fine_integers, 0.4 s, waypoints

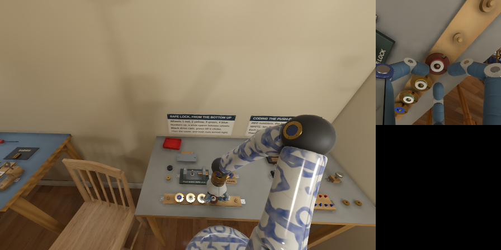R 382 36 44, 0 -1 -100, -99 -11 0, 32, tips 0 -24 133, 21 12 132, -21 12 133. Base. Camera 25 154 804, 77 3 -64, 4 -100 0
38222,3571,4374,23368,-20949,61,3173,0,-2395,13281,2071,1209,13233,-2054,1176,13268,0,0,0

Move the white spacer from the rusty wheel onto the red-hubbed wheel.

38350,3625,2212,23397,-20998,161,3192,0,-2387,13279,2079,1222,13226,-2067,1145,13204,4,-1,-3
